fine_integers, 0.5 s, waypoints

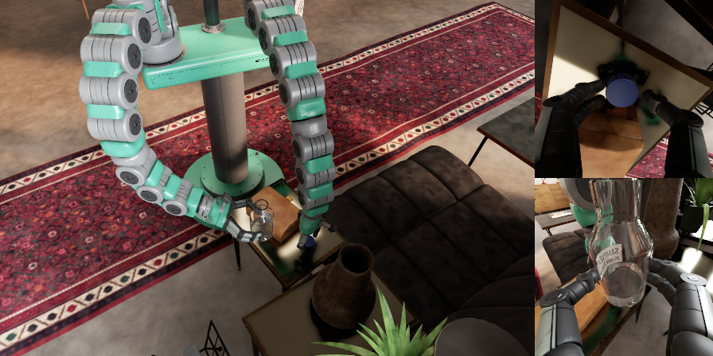R 657 -75 626, 47 82 -31, 87 -50 0, 61, tips 0 -41 145, 12 37 147, -12 38 147. L 674 83 474, 1 -1 -100, 64 -77 2, 52, tips 0 34 145, 12 -34 146, -12 -35 147. Camera 1225 -257 1511, -62 23 -75, 34 94 0
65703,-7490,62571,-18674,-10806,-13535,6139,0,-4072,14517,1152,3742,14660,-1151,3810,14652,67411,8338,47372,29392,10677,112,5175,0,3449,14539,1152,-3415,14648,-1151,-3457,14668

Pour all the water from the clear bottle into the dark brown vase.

69475,-1062,66194,-18828,-8738,-12093,4668,0,-1143,13833,1152,1393,14138,-1152,1351,14122,66997,13118,57351,27945,10161,1013,6401,0,4169,14534,1151,-4011,14644,-1152,-4024,14671
